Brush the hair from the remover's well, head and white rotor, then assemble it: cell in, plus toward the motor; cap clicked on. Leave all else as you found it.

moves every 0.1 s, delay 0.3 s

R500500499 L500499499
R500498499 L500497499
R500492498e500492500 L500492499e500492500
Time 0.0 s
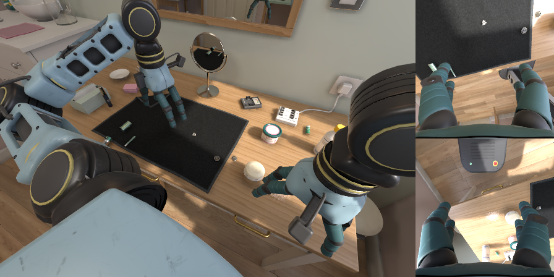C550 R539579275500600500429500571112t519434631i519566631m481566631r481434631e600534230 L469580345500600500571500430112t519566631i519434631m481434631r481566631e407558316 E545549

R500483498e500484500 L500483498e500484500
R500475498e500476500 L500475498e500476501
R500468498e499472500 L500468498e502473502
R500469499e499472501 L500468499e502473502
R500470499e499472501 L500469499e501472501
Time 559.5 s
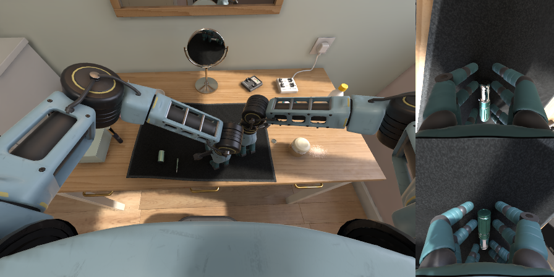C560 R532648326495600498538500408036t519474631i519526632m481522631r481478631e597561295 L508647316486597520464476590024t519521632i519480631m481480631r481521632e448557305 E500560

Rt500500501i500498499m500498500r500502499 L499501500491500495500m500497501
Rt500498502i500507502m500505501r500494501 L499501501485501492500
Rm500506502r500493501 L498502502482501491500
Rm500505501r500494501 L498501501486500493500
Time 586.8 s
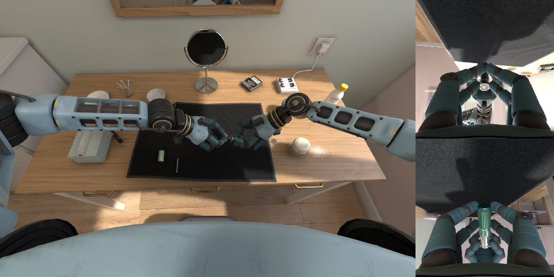C560 R529632325431571487518499402017t520483630i519516631m481516631r481483630e614566278 L510623322570570512482501598000t519508627i519496626m481485630r481515630e403558292 E500560

Ri499465478m499466480r499536477 Lm500503499
Ri499465478m499466480r499536477 Lt500499499i500501499m500511496r500489496
Ri499465478m499466480r499536477 Lt500491496i500513494m500520492r500481492
Ri499465478m499466480r499536477 Lt500488495i500517492m500523490r500477490
Lr500478490
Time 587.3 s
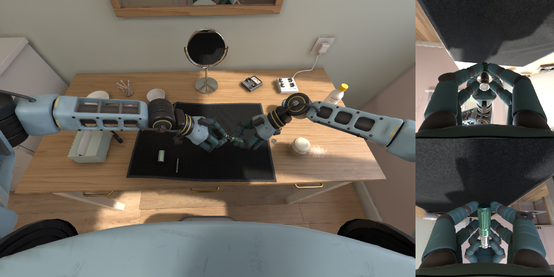C560 R529633325431571487518499402017t520483630i519516631m481516631r481483630e614566278 L510623322570570512482501598009t519514630i519489629m481483631r481516630e403558292 E500560

L500499499501501500500t500498500i500504499m500517493r500483493
L500499499503503500500t500505502i500494502m500507497r500493497
L500499500506506501500t500508503i500489504m500502499r500498500
L499499501509508501500t500506502
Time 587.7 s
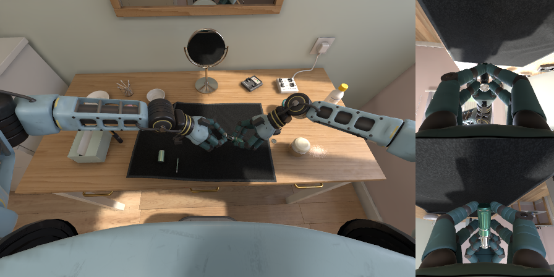C560 R529632325430571486518499402017t520483630i519516631m481516631r481483630e614566278 L510623322570570512482501598000t519508627i519496626m481485630r481515630e403558292 E500560

L499499501510510502500t500499499i500501499m500511496r500490496
L500499501510510502500t500490496i500513494m500519492r500481492e502494503
L500499501510510502500t500488495i500518492m500523490r500477490
L500500501510510501500i500513494r500478490
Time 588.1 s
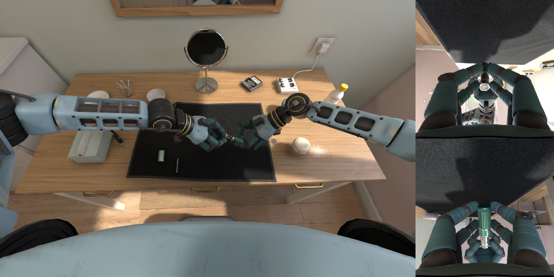C560 R529632325430571487518499402017t520483630i519516631m481516631r481483630e614566278 L510623322570570512487496599010t519514630i519488629m481483631r481516631e403558292 E500560

L500499501510510501500t500497499i500505498m500519492r500482492
L500499501509509501500t500504502i500495502m500509497r500492497
L500499501510509502500t500508503i500489504m500501499r500498499
L500499501510509502500m500502499
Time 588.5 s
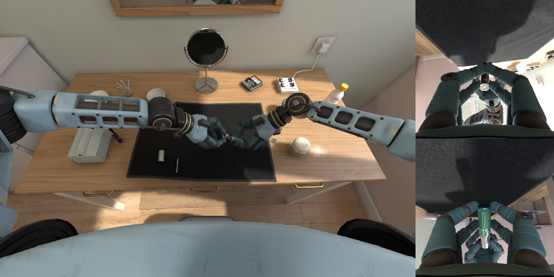C560 R529632325430571487518499402017t520483630i519516631m481516631r481483630e614566278 L510622323570570512499484599000t519508627i519496626m481485630r481515630e404556293 E500560

L500499501509509502500t500499500i500501500m500510497r500490497
L500499500506507501500t500491496i500512494m500518492r500482492
Lt500488495i500517492m500522490r500478490
hold
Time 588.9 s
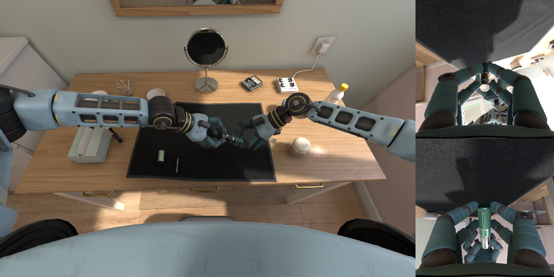C560 R529632325430570487518499402017t520483630i519516631m481516631r481484630e614566278 L510622323570570512510473596010t519514630i519488629m481484630r481516630e404556293 E500560

Lt500498499i500504498m500516493r500483493
Lt500504502i500494503m500507498r500493498
Lt500508503i500489504m500501499r500498499
Lt500508503i500489504m500500499r500499500
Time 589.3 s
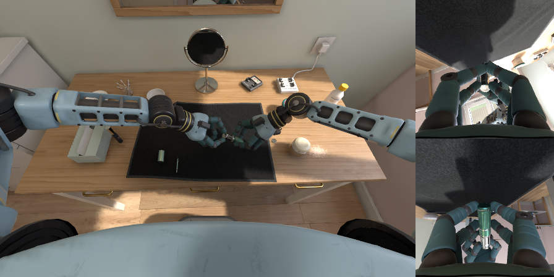C560 R529632325430570487518499402017t520483630i519516631m481516631r481484630e614566277 L510622324570570512516468593000t519508627i519496625m481486630r481514630e404555293 E500560

Lt500509502i500489503m500497500r500503500
Lt500510501i500488502m500493501r500507501
Lt500508501i500490502m500492501r500508501
Lt500505500r500507500
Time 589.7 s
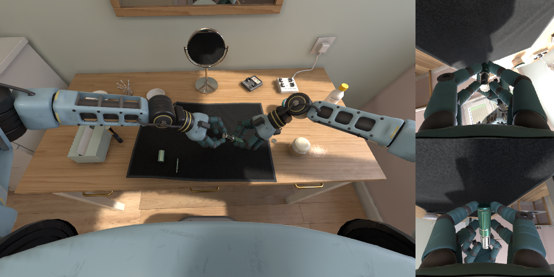C560 R529632325430570487518499402017t520483630i519516631m481516631r481484630e614566278 L510622324570570512516468593013t519516630i519486629m481484630r481516631e404555293 E500560

Li500497500m500496500r500504500
hold
hold
hold
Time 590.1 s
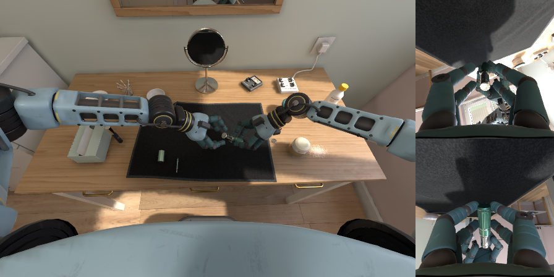C560 R529632325431571487518499402016t520483630i519516631m481516631r481483630e614566278 L510622324570570512516468593032t519525631i519476631m481477631r481524631e404555293 E500560

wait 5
L498498499
L496495498
L491490497
L485485496
Rt499520491 L484484496
L489489497
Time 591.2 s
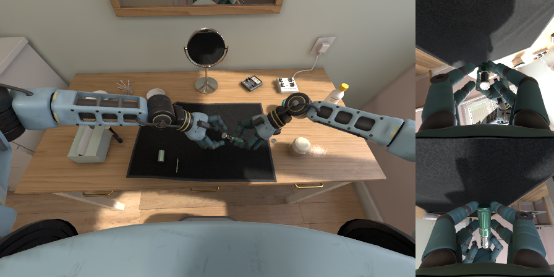C560 R529632325431571486518499402016t520483630i519516631m481516631r481483630e614566278 L510621324570570512516468593033t519525631i519475631m481475631r481525631e404555293 E500560

hold
hold
hold
L491502499503506504500t500501500i500499500m500499500r500501500
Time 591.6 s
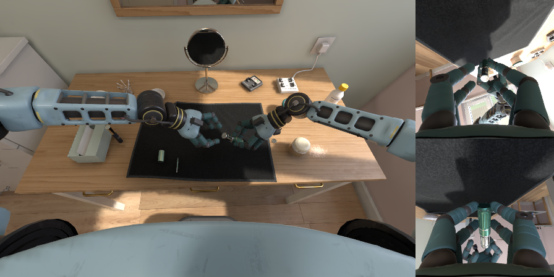C560 R529632325431571487518499402017t519483630i519516631m481516631r481483630e614566278 L505617323570570512516468593033t519525631i519475631m481475631r481525631e400553290 E500560

L480504498505513509500
L466507497508523515500
R499500499501500499500 L457510496510531519500
R499503498501501491500 L450512495511536522500e494488496
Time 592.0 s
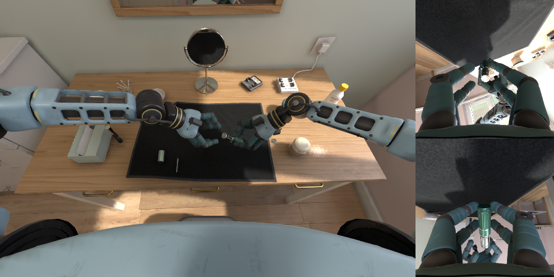C560 R529632325431571486518499402017t519483630i519516631m481516631r481483630e614566278 L503618323568573510523467592034t519526631i519475631m481475631r481525631e398552289 E500560

R498507498502503483500e495488512 L448512494512538524500
R498509498502505477500 L446512494512538525500
R497510498503506474500 L446513494512538526500
R497511498503506473500 L446513495512538526500
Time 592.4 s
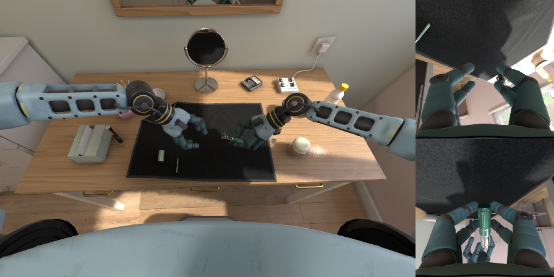C560 R529633325434574487518499402017t519483630i519516631m481516631r481483630e614566278 L489621321553585498557466575035t519526631i519475631m481474631r481526631e396550287 E500560

R497511498503505473500 L447514494512538526500
R498511499503505473500 L450516494512536524500
R498511498503506473500 L455518495511533522500
R498511499503506473500 L469519496507523515500
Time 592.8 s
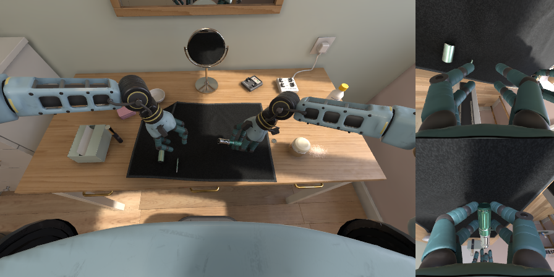C560 R529638324462592494510498401017t519483630i519516631m481516631r481483630e609560286 L469626319521598494593482533035t519526631i519475631m481474631r481526631e395545286 E500560

R497511499503506475500 L484519498
R498512499503504482500 L494513499
R499513498 L499507499501501501500
R500512498
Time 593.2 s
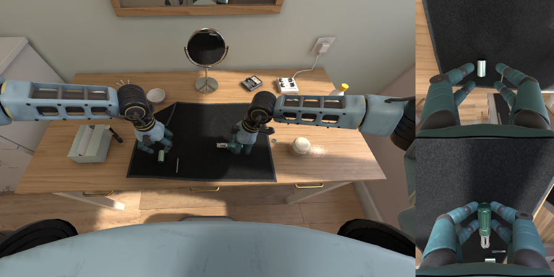C560 R529642324488599498504499400017t519483630i519516631m481516631r481484630e602559293 L457632318502600500600498504035t519526631i519475631m481474631r481526631e394544285 E500560

R500509498500500499500t500516494i500473485m500473486r500528484
R501505499t500505498i500490496m500490496r500510496
Rt500499500i500501500m500501500r500499500
Rt500497500i500503500m500503500r500497500
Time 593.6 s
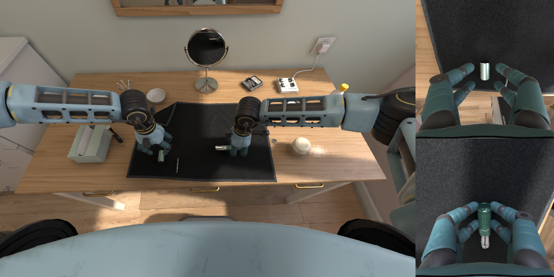C560 R529646324500600501501501400017t519483630i519516631m481516631r481483630e594561297 L456635318500600500600500502035t519526631i519475631m481474631r481526631e395546286 E500560

R500500499t500496500i500504500m500504500r500497500
hold
Rt500499500i500503500m500503500r500498500
Rt500499500i500503500r500498500
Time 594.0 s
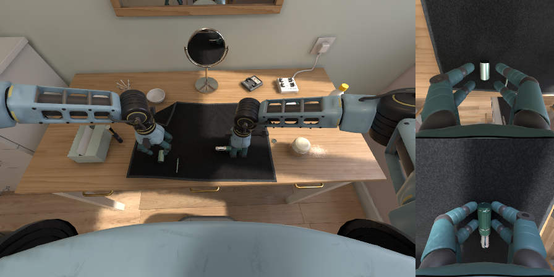C560 R529647324500600501501501400022t519480630i519519631m481519631r481480631e594561297 L456635318500600500600500502035t519526631i519475631m481474631r481526631e395546286 E500560

Rm500502500r500498500
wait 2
Rm500501500
Rt500499500
hold
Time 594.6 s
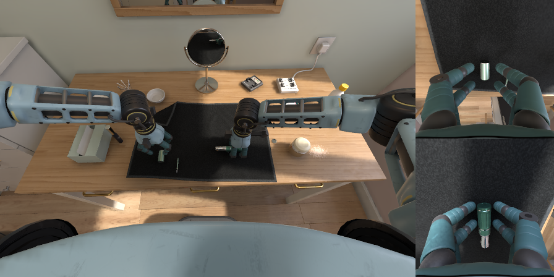C560 R529647324500600501501501400029t519477630i519523631m481523631r481477631e594561297 L456635318500600500600500502035t519526631i519475631m481474631r481526631e395546286 E500560

hold
R503500499500500502500
R506500499500500504500
R508500499500500505500
R509500499500500506500t500503500i500495500m500495500r500504500
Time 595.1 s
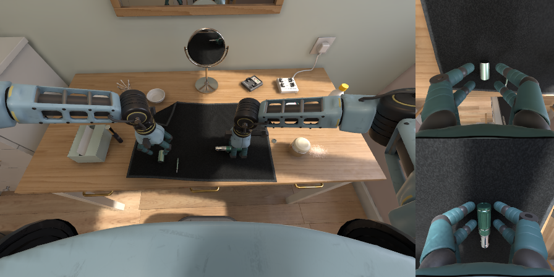C560 R529647324500600501501501400030t519476630i519523631m481524631r481477631e594561297 L456635318500600500600500502035t519526631i519475631m481474631r481526631e395546286 E500560

hold
Rt500503500
R501500499t500503500i500496500m500496500r500504500
Rt500503500
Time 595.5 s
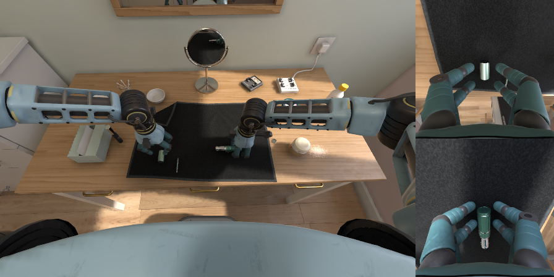C560 R531647324494600500501501400025t519479630i519520631m481520631r481480631e599561294 L456635318500600500600500502035t519526631i519475631m481474631r481526631e395546286 E500560

Rt500503501m500500501r500499500
Rt500503499i500493498m500492497r500507498
Rt500512495i500479491m500477490r500522491
Rt500520491i500469483m500466482r500533483
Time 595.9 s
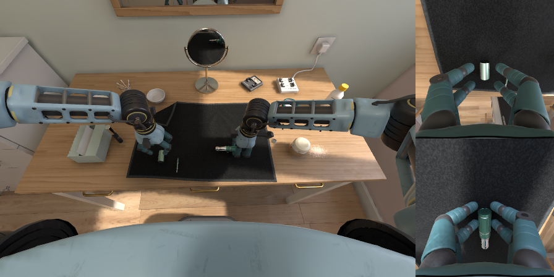C560 R532647324493600500501500400019t519482630i519517631m481519631r481481631e599561294 L456635318500600500600500502035t519526631i519475631m481474631r481526631e395546286 E500560

Rt500514494i500478488m500470485r500529486
Rt500493504i500514506m500500501r500501501
hold
Ri500513505
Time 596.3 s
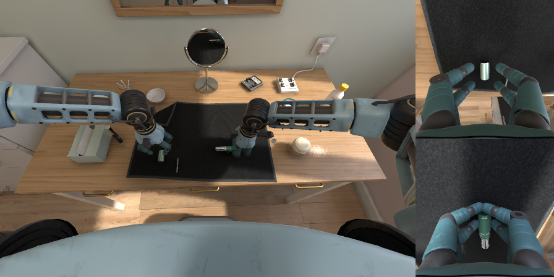C560 R532648324493600500501500400000t519491627i519502625m481516631r481483630e599561294 L456635318500600500600500502035t519526631i519475631m481474631r481526631e395546286 E500560

hold
Rm500497499r500503499
Rr500504499
L501500499
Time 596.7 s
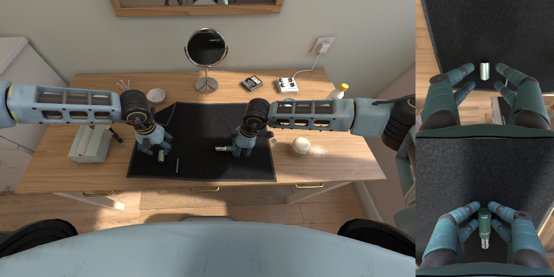C560 R532647324493600500501500400013t519485631i519514631m481518632r481482632e599561294 L456635318500600500600500502035t519526631i519475631m481474631r481526631e395546286 E500560

Rm500496499r500504499
Rr500505499
Rm500496498
Rm500495498r500505498
hold
Rr500506498
Rm500494498
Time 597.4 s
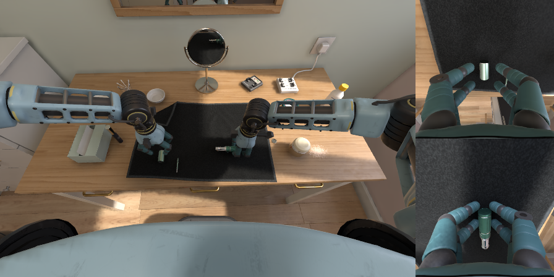C560 R532647324493600500501500400015t519484631i519515631m481518631r481482632e599561294 L456635318500600500600500502035t519526631i519475631m481474631r481526631e395546286 E500560

Rt500502500i500498500m500496499r500504499 L500500500
Rt500505500i500495500m500499499r500502499 L500510500499501500500
Rm500499500r500501500 L500525500
Rt500505500i500495500m500499500 L500532500499501500500
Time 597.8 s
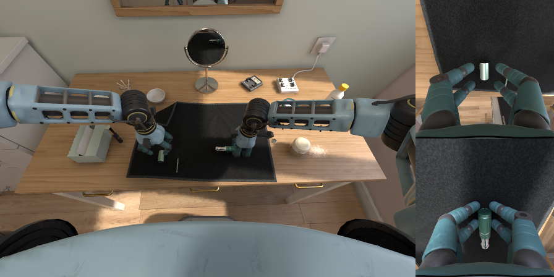C560 R532647324493600500501500400015t519484631i519515631m481518631r481482631e599561294 L456635318500600500600500502035t519526631i519475631m481474631r481526631e395546286 E500560

Rt500505500i500495500m500499500 L500530499
Rt500505500i500495500 L500521499
Rt500505500i500495500 L499513499t500498500i500502500m500502500r500497500
Rt500505500i500494500 L500507499t500495500i500505500m500505500r500495500
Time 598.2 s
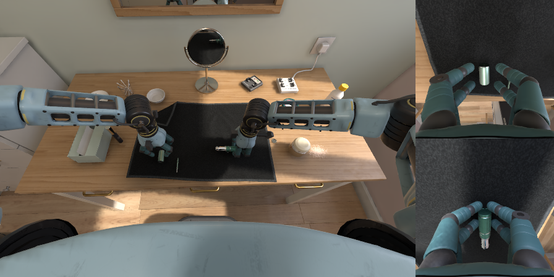C560 R532647324493600500501500400005t519489631i519511631m481519631r481481632e599561294 L456641318500600499600500501035t519526631i519475631m481474631r481526631e397549288 E500560

Rt500506500i500494500 Lr500495500
Ri500492499 Lt500495500i500505500m500505500r500495500
Rt500507497i500489495m500491497r500510497 Lt500495500i500504500m500505500r500495500
Rt500513493i500480489m500481493r500519493 Lt500498499i500503499m500504499r500496499
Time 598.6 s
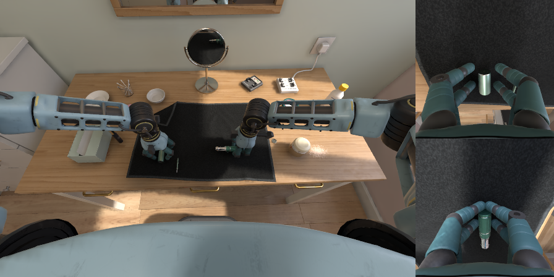C560 R532647324493600500501500400000t519494632i519508632m481519631r481481632e599561294 L456647318500600499600500501031t519524631i519476631m481476631r481523631e398552289 E500560

Rt500518490i500473484m500474489r500526489 Lt500499500i500501500m500501500r500499500
Ri500473484r500526488 Lt500497499i500505498m500506498r500494498
Lt500491498i500513496m500514495r500486495
Lt500487495i500520492m500522491r500478491
